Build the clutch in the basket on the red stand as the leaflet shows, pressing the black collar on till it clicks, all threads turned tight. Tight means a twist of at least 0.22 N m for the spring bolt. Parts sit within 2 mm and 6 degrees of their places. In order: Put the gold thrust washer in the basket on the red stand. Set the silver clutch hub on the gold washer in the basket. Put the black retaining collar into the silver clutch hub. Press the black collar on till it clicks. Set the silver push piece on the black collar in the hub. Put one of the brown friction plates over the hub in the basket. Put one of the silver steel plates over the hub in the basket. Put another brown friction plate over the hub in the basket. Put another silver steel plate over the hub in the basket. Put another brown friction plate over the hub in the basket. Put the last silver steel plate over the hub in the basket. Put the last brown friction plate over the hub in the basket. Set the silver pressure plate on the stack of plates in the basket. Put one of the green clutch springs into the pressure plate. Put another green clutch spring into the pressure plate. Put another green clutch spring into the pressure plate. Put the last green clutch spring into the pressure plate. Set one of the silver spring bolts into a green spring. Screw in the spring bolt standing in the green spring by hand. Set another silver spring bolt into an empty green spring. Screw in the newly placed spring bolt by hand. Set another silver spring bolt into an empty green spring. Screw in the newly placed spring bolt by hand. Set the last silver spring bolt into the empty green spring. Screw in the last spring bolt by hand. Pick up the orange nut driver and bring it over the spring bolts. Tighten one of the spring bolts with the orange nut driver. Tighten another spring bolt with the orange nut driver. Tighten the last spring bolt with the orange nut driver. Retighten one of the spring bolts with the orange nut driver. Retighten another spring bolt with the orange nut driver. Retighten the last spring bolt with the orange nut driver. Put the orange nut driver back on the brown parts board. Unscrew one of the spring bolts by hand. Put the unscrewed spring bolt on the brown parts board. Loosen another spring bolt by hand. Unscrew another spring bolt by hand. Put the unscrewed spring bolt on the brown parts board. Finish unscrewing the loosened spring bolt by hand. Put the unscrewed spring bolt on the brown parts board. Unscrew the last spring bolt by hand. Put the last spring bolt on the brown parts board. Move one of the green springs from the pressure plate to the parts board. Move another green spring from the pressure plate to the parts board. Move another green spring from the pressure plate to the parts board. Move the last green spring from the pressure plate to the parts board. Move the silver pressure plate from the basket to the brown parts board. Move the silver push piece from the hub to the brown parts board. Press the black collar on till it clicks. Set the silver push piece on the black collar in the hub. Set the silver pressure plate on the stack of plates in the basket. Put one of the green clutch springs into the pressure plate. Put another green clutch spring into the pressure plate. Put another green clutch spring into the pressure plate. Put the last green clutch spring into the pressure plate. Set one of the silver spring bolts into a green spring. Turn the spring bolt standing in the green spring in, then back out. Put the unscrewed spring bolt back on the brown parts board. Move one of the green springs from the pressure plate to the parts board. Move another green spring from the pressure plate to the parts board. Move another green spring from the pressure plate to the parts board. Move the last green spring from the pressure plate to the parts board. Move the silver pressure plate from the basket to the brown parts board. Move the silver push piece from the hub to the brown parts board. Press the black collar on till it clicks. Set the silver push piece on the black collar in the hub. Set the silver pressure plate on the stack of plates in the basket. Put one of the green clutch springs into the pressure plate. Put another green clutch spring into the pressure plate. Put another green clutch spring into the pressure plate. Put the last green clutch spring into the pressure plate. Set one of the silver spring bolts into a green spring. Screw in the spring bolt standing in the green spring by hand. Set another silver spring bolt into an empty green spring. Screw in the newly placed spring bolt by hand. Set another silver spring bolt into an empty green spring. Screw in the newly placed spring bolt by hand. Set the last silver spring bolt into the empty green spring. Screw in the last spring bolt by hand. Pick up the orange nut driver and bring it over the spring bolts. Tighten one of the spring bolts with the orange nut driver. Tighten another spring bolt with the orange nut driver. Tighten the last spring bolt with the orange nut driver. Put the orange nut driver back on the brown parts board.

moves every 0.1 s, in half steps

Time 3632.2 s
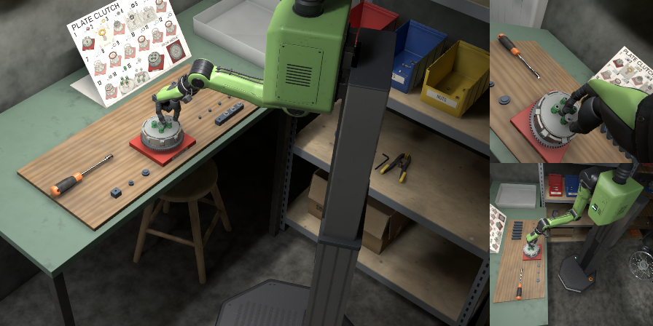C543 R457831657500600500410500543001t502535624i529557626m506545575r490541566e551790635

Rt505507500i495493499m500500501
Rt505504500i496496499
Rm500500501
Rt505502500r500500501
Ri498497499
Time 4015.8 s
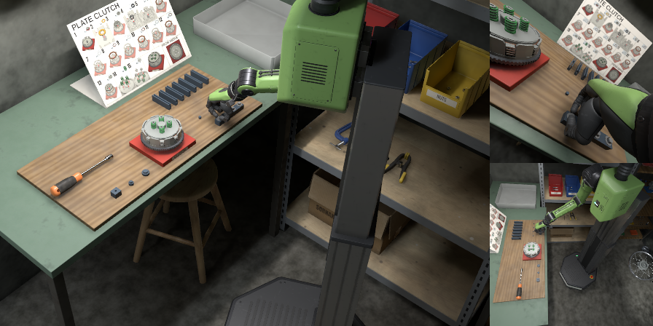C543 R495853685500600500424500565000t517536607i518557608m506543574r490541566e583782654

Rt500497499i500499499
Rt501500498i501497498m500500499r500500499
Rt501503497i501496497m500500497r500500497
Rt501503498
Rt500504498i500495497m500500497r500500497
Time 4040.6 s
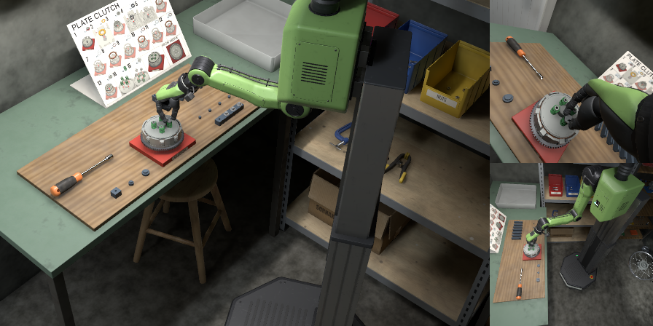C543 R457829657500600500407500537000t505538625i525555626m506545576r490542567e551790634

Ri498497499
hold
Rt505503499
Rt506503499i498497498
hold
Ri498498499
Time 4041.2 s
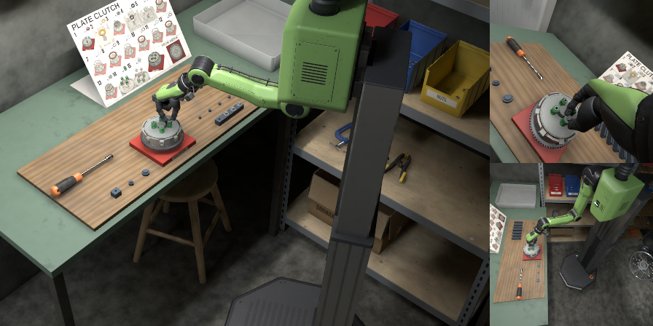C543 R456829657500600500407500537000t507537624i522555625m506545576r490542567e551790634

hold
Rt501498500i501503500
Rt499496500i503505500
Rt498496500i503505500
Rt497498500i503503500
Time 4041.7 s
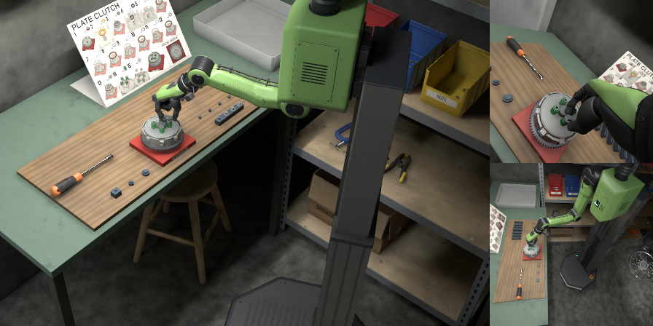C543 R457830657500600500407500537004t506533624i524560625m506545576r490542567e551790634

Rt497501500i503499500
Rt496502500i503497500
Rt498504500i502496500
Rt501504500i500496500
Rt504506500i497495499
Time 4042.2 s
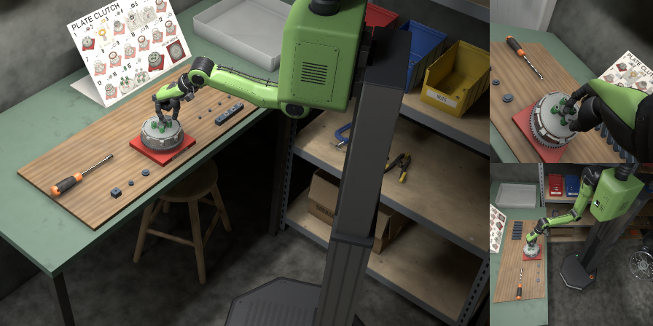C543 R457830657500600500407500537000t502536624i528557625m506545576r490542567e551790634

Rt506506500i496494499
Rt506504500i496496499
hold
hold
hold
Ri499497499
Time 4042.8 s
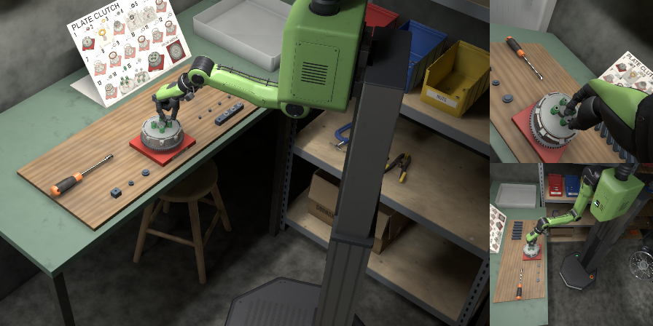C543 R456829657500600500407500537000t505537625i524555625m506545576r490542567e551790634

hold
Rt505503499
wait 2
Rt503504500
Rt500501500i500500499
Rt498498500i503503500
Rt497497500i503504500
Rt500495500i500505500
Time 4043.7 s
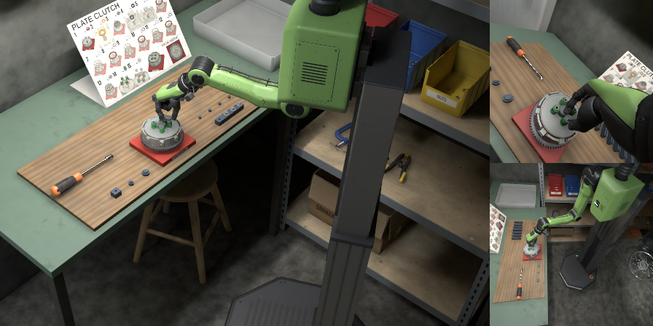C543 R457830657500600500407500537001t504536624i526558625m506545576r490542567e551790634

Rt505494500i495505500
Rt509495500i491505500
Rt509496500i491503500
Rt499501500i501500500
Rt502500500i497501500m500499499r500499499
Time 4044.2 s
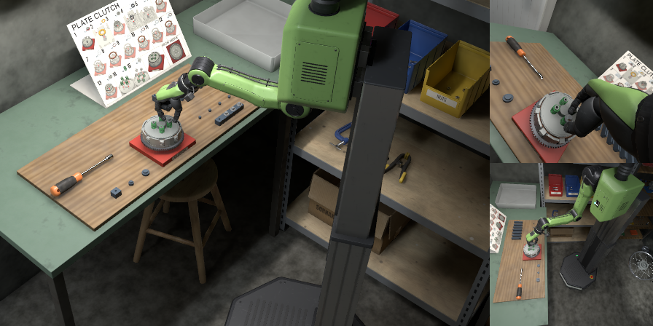C543 R457830657500600500407500537010t512530625i518564625m506545576r490542567e551790634

Rt502500500
Rt504499500i496500500r500499499
hold
R500502500
hold
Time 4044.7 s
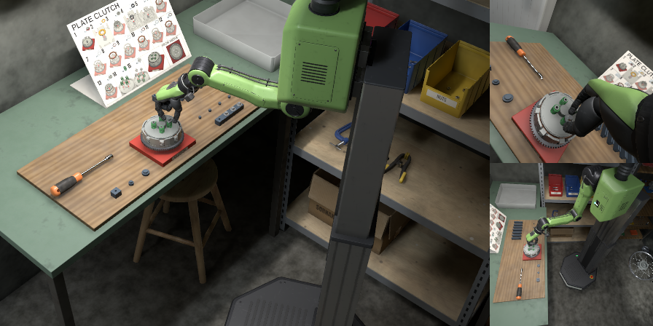C543 R457830657500600500407500537009t515530625i516564625m506544574r490540566e551790634

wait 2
Rt500506500i500496500
hold
Rt500506500i500495500
Rt501504498i500497499m500500499
Rt501505498i501496498m500500497r500500497
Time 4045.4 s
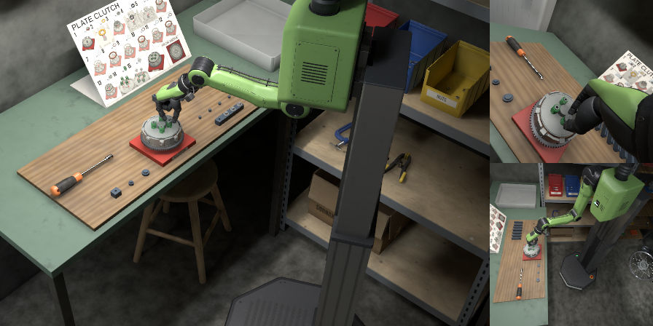C543 R457830657500600500407500537005t515532625i515562626m506544574r490540566e551790634

hold
Rm500500497r500500497
Rm500500497r500500497
hold
hold
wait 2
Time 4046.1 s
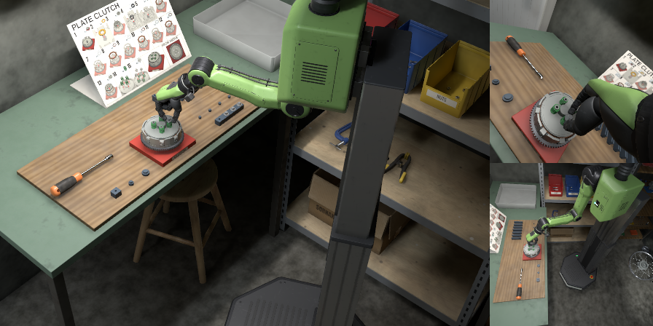C543 R457830657500600500407500537005t515532625i516562625m506544569r490541561e551790634

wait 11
R498500498
hold
hold
hold
Rt500502499i500498499m500500501r500500501
Rt500496500i500504500m500500502r500500502
Rt499496500i501505500m500500503r500500503
R500500500t495497500i506503500m500500503r500500503
Rt490502500i510499500m500500503
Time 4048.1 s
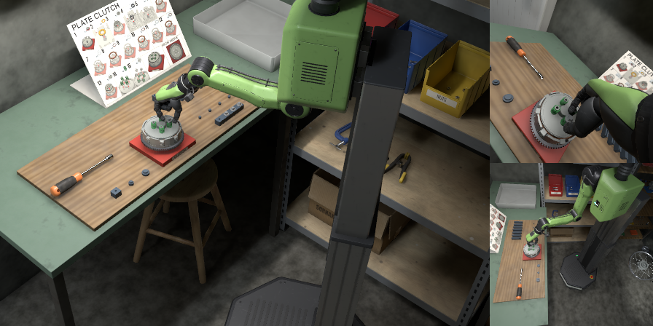C543 R456830657500600500407500537011t512528624i520566625m506544573r490540564e551790634

Rt487506500i512495500r500500502
Rt491507500i508493500m500501502r500500502
Rt497507500i502493500
Rt503507500i497493499
Rt506507500i496493499m500500501r500500501
